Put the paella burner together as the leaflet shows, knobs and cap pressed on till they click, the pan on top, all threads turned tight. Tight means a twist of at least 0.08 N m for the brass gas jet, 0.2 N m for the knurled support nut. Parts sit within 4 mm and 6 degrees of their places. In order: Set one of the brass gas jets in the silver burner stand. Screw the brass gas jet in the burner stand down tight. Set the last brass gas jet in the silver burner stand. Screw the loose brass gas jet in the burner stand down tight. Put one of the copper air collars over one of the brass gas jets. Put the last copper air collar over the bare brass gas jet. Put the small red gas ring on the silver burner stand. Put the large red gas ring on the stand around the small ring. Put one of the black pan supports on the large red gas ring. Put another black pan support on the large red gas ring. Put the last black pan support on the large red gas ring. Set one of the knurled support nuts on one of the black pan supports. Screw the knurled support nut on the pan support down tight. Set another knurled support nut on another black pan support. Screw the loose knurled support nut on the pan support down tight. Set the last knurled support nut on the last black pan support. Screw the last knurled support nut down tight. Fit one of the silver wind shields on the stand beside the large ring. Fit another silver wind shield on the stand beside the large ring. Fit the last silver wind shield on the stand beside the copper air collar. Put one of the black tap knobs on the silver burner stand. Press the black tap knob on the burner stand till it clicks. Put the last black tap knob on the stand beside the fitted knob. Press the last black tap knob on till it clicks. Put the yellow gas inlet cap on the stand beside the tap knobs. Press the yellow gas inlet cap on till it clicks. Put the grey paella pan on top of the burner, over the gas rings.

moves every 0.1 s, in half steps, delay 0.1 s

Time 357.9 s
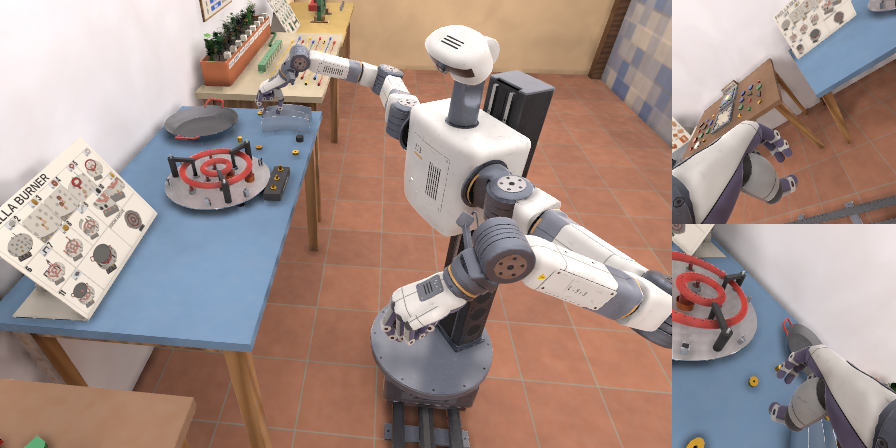C539 R436664631493599508401492512035t515522624i524571625m506571625r490540566l478540560e543638630 L531647365500600501600500506025t515473624i524433626m507433626r490460566l479460560e630632365

R476522607505536504500e484500498
R477524606505536504500e477500497
R476524607505536504500e468500496
R477522606504536501500
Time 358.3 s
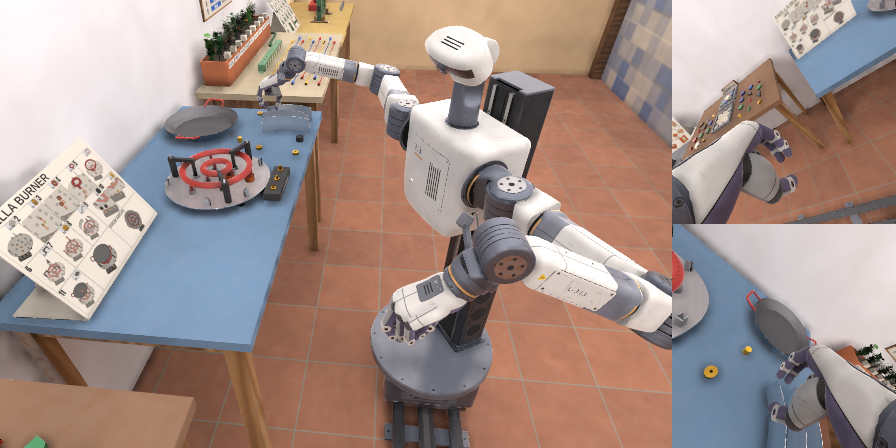C539 R432669653494599513407490536035t515522624i524571625m506571625r490540566l478540560e538637629 L531647365500600501600500506025t515473624i524433626m507433626r490460566l479460560e630633365

R477524606504536501500
R476524607506536502500
R474522606506536502500
R475522602507534500500
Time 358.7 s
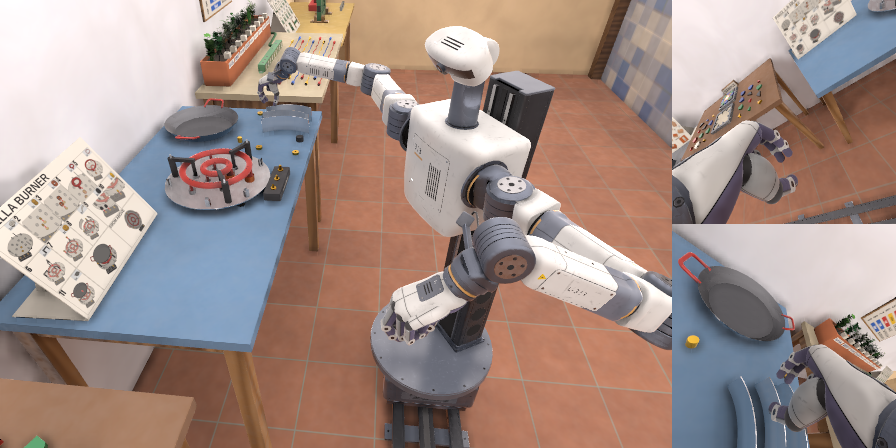C539 R428673675497599516419488558035t515522624i524571625m506571625r490540566l478540560e527636627 L531647365500600501600500506025t515473624i524433626m507433626r490460566l479460560e630633365

R478520589506530499500
R484516568504524501500
R491508538
R495502514
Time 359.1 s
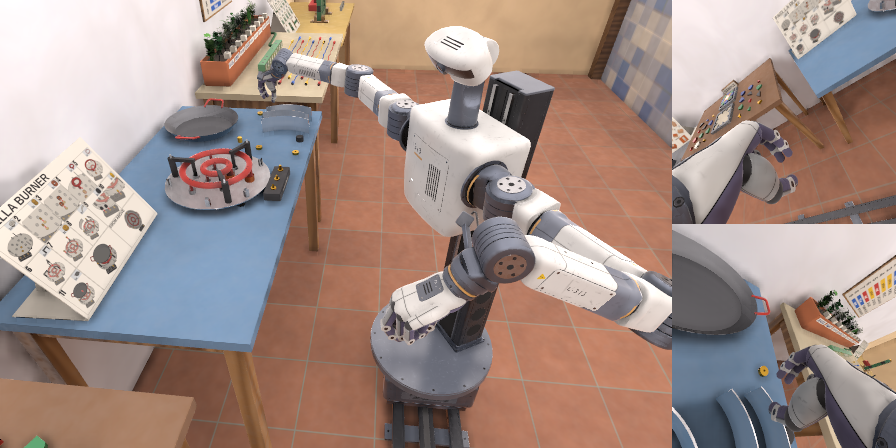C539 R425677690501598519430487571035t515522624i524571625m506571625r490540566l478540560e514636623 L531647365500600501600500506025t515473624i524433626m507433626r490460566l479460560e630633365

R497498500502502501500
R498500499
hold
hold
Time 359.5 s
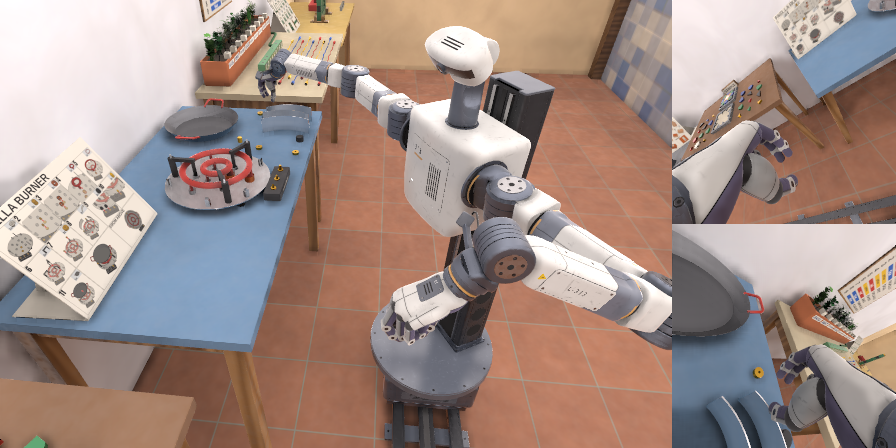C539 R425677690500598519431486571035t515522624i524571625m506571625r490540566l478540560e513636622 L531647364500600501600500506025t515473624i524433626m507433626r490460566l479460560e630633365

hold
Rt508489501i497509500m498508500r500497501l501498501
Rt509480501i497512501m498510502r499501506l501501505
Rt509480501i497512501m499512502r499501506l500501505
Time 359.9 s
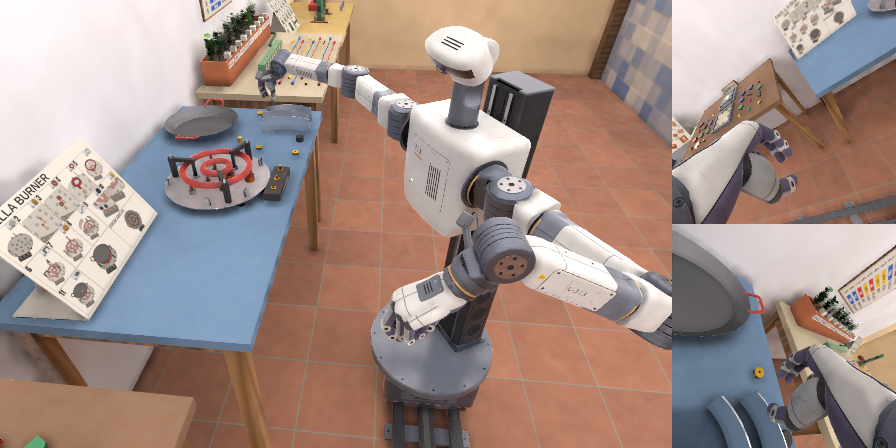C539 R425677690500598519431486571051t521512625i522579626m505578626r490539568l479539561e513636623 L531647364500600501600500506025t515473624i524433626m507433626r490460566l479460560e630633365

Rt508478498i499512500m500512501r498501506l499501505
Rt508479496i500512499m500512501r499502506l499501505
Rt509480494i501512499m500512500r499502506l499501505
Rt510483493i501510499m500512500r500502507l499502506
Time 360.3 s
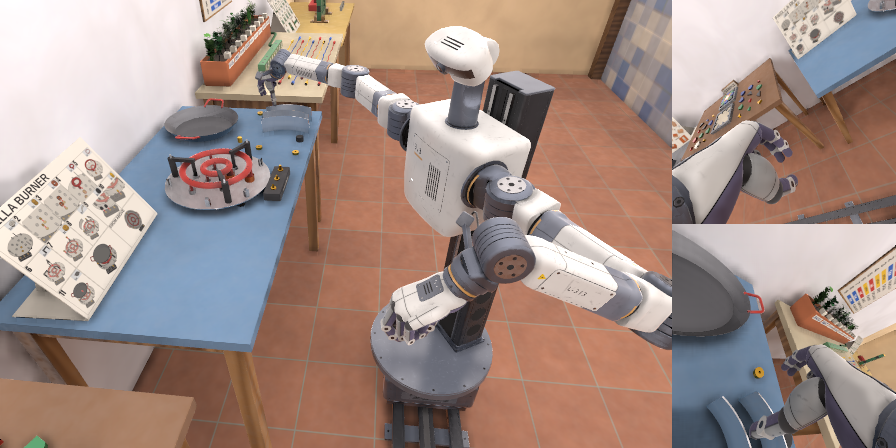C539 R425677690500598519431486571093t531485622i521594626m504593628r489542576l478540568e513636623 L531647365500600501600500506025t515473624i524433626m507433626r490460566l479460560e630633365

Rt511485491i500508499m500513499r500503506l499502506
Rt511488491i500507498m500513498r500503506l499503505
Rt512491492i500506499m500513498r500504506l500503505
Rt510496494m500512497r500504506l500504505
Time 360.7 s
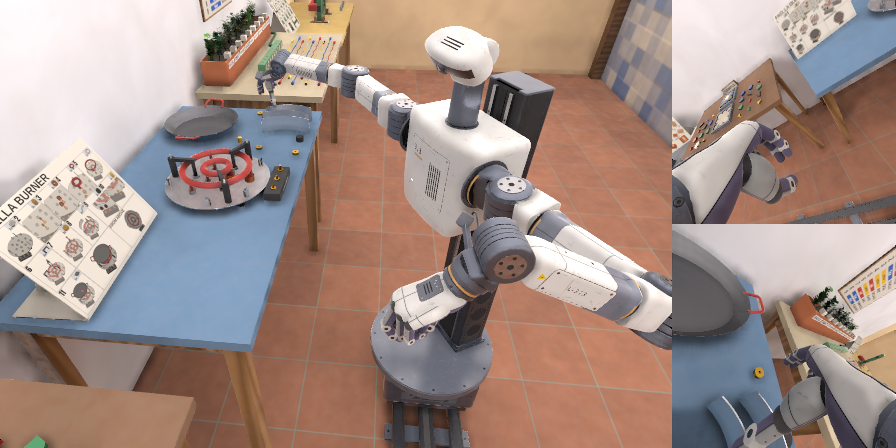C539 R425677690500598519431486571096t548472612i521605624m504611626r489546585l477544576e513636623 L531647365500600501600500506025t515473624i524433626m507433626r490460566l479460560e630633365

Rt509497495i500503499m500512496r500504506l500504505
Rt509497494i500505498m500512495r500505506l500504505
Rt508499496m500512495r500505506l499504505
Rt510500496i500502500m500512495r500506506l500505505
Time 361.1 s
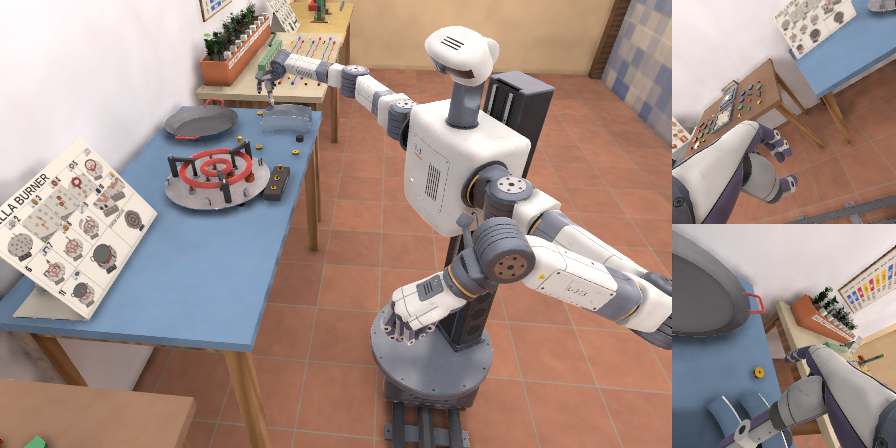C539 R425677690500598519431486571096t559469606i521610622m504627620r488552593l476549583e513636623 L531647365500600501600500506025t515473624i524433626m507433626r490460566l479460560e630633365

Rt509501496i500501500m500512494r500506506l500505505
Rt510499493i500502499m500511493r500506505l500506504
Rt510497491i500503499m500511492r499507505l499506504
Rt508500494m500509493r499507505l499506504
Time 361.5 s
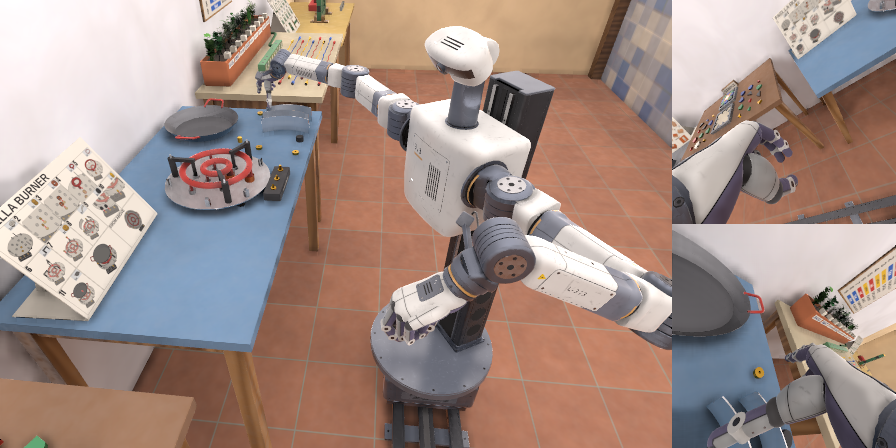C539 R425677690500598519431486571096t571470600i521610623m504639613r488559599l476555588e513636623 L531647365500600501600500506025t515473624i524433626m507433626r490460566l479460560e630633365

Rt506501496m500506495r499508504l499506504
Rt505501497m500504497r500508504l499507503
Rt505501497r500508504l499507503
Rt504501497m500502499r500509503l499507503
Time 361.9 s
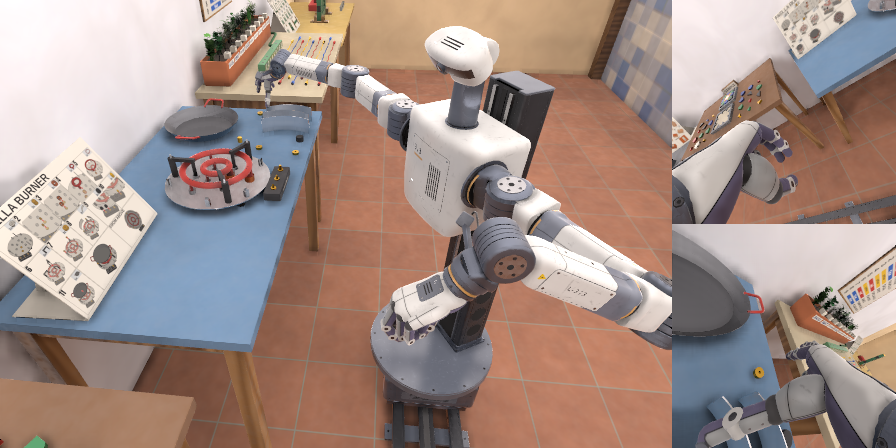C539 R425677690500598519431486571096t579472595i522613621m504647607r488570605l474565593e513636623 L531647365500600501600500506025t515473624i524433626m507433626r490460566l479460560e630633365

Rt505501496m500502499r500509503l499507502
Rt505501496m500502498r499509503l499508502
Rm500503498r499509502l499508501
Rt503501498r499510502l499508501
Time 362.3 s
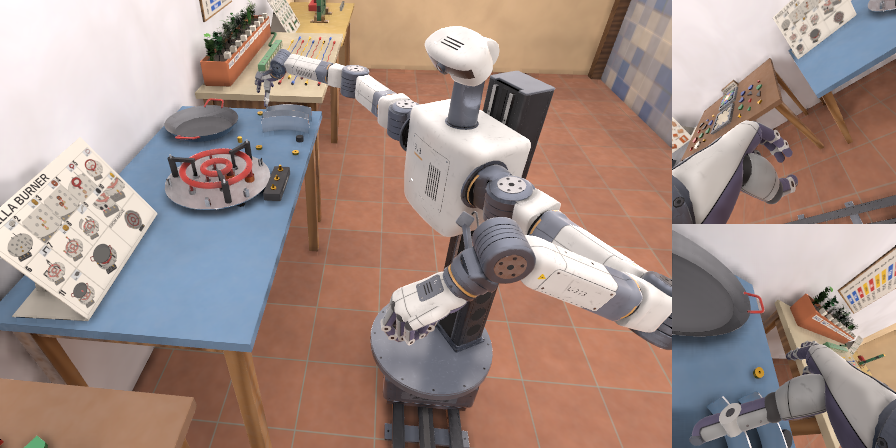C539 R425677690500598519431486571096t584473591i522613621m504649605r487580609l473573595e513636623 L531647365500600501600500506025t515473624i524433626m507433626r490460566l479460560e630633365

Rt503501498m500502499r500510501l499508501
Rt503501498m500503498r500510501l498508500
Rt503501497r499510500l498508500
Rt504501497m500501498r499510500l498508499
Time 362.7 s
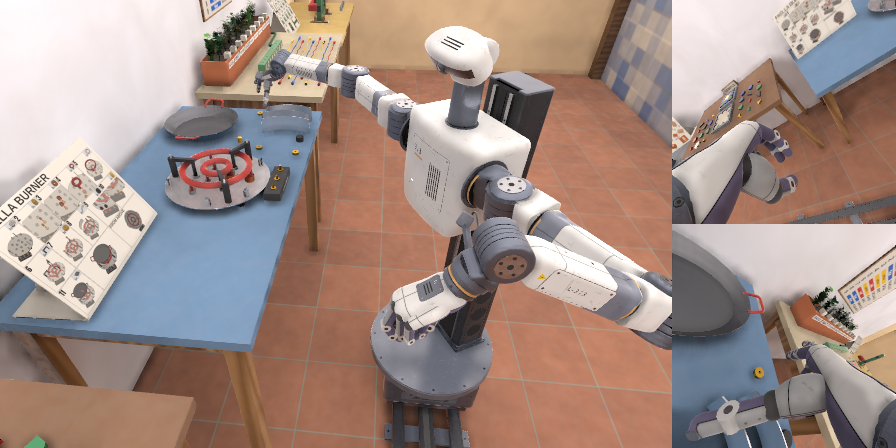C539 R425677690500598519431486571096t588475588i522613621m504653602r486595610l471585596e513636623 L531647365500600501600500506025t515473624i524433626m507433626r490460566l479460560e630633365

Rm500501498r499510499l498508499
Rt503501497m500501499r499510499l498508499
Rt507502493r500508499l499506499
R500504500t507502493m500499501r500506500l499505500
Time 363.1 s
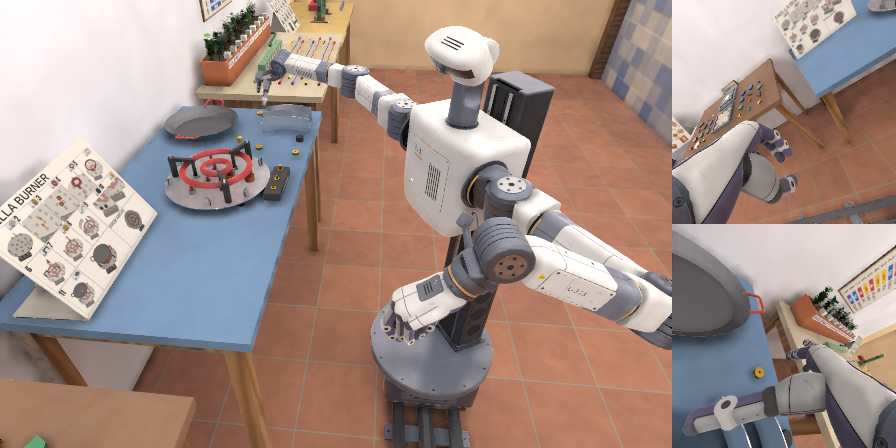C539 R425677690500598519431486571096t595477583i522613621m504654601r485606609l469594595e513636623 L531647365500600501600500506025t515473624i524433626m507433626r490460566l479460560e630633365

R500506500m500501499r500505500l500504500
R500508500t507502491m500501499r500504500l500504500
R500508500t508502489m500499500r500504500l500504500
R500506500t508503488m500500499r500503500l499503500
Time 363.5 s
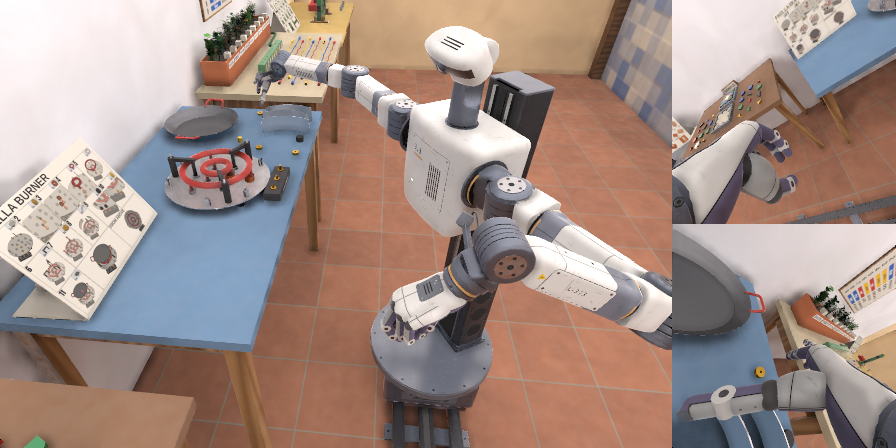C539 R425678690500598519431486571096t605483574i522613621m504653602r485612609l468599595e514636623 L531647365500600501600500506025t515473624i524433626m507433626r490460566l479460560e630633365

R500506500t507503488m500499500r500503501l499503500
R500506500t506502488r499503500l499503500
R500508500m500499501r499503500l499503500
R500508500t504503493m500500501r500504500l499503500
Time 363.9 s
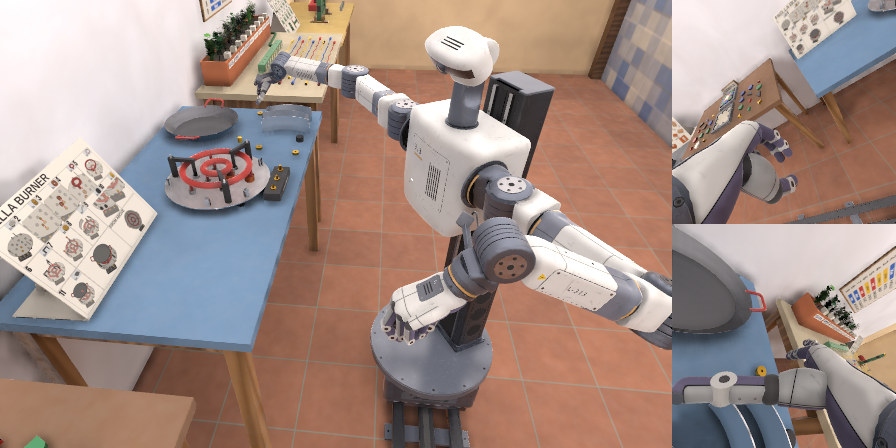C539 R425679690500598519431486571096t611486561i522613621m504653601r485615609l467603595e514636623 L531647365500600501600500506025t515473624i524433626m507433626r490460566l479460560e630633365

R500508500t504504492r500503500l499503499
R500506500t504504491r500503500l500503499
R500506500t504504490r500503500l500503499
R500506500t503503493r500503500l500503500
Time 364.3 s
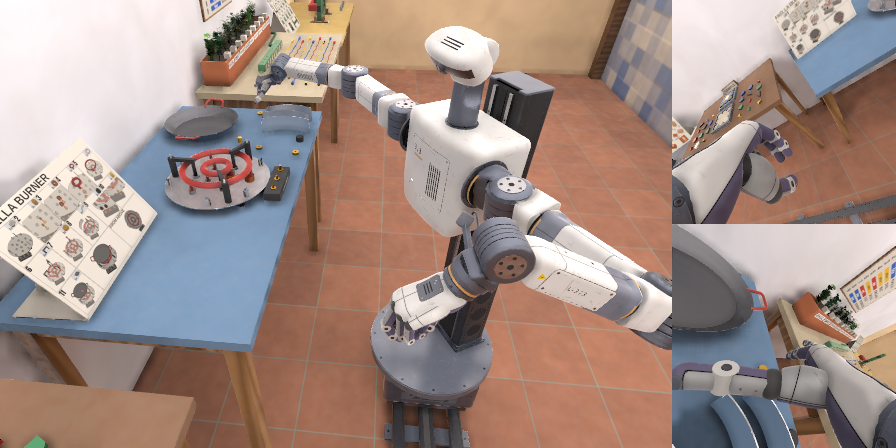C539 R425681690500598519431486571096t616491551i522613621m504654602r485620609l467607594e514636623 L531647365500600501600500506025t515473624i524433626m507433626r490460566l479460560e630633365

R500506500t503504493r500504500l499502500
R500506500t503504492r500504499l498503499
R500508500t503505489r499504499l498504499
R500508500t502504489r499504499l499504499
